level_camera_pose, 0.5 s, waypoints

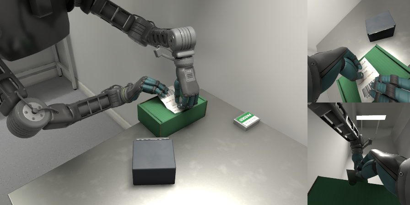R 40 525 773, 95 14 -27, 6 -96 -27, 0, tips 15 43 125, 19 54 126, 4 54 126, -12 51 121. L 92 540 720, -15 96 23, -42 -28 86, 9, tips 15 -33 124, 21 -56 124, 4 -57 124, -12 -61 122. Camera 630, 0 60 80, 100 0 0
R510631443595514473506404473000t500500500i500500500m500500500r500500500 L523635430485596523458472586009t500500500i500500500m500500500r500500500

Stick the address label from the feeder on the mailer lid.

R510630443595514473506404473009t500491500i500507499m500507500r500507500 L522637431484596524458471586017t500499500i500491503m500492503r500499500
